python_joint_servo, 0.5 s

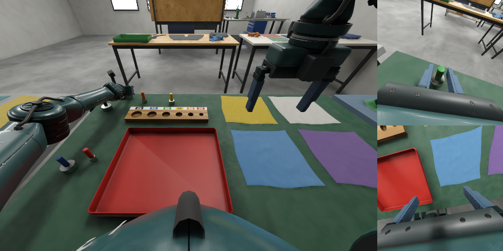R joints 133 50 -104 113 -57 98 -118, 365 -201 258, 0 0 -100, 0 -100 0, 110. L joints 82 24 -106 30 -124 17 52, 811 355 54, 88 13 -46, 15 -99 0, 33. Torso joints 318. Base. Head 0 43. Camera 112 0 431, 73 0 -68, 0 -100 0
right.servo_j([2.324, 0.870, -1.818, 1.970, -1.002, 1.703, -2.064])
right.gripper.move(0.110)
left.servo_j([1.432, 0.413, -1.853, 0.524, -2.158, 0.304, 0.913])
left.gripper.move(0.033)
torso.move(0.318)
base.move(0.000, 0.000, 0.000)
head.move(0.001, 0.751)

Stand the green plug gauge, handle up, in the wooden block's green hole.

left.gripper.move(0.015)
